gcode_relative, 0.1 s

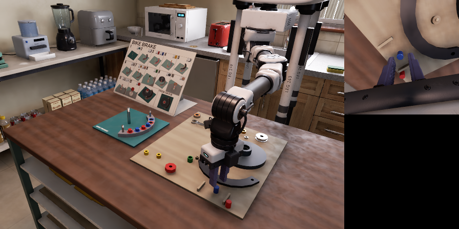R 923 163 54, -1 0 -100, -93 36 1, 27. Base. Camera 1441 361 536, -73 -51 -46, -58 81 2

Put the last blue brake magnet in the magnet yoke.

G4 P0
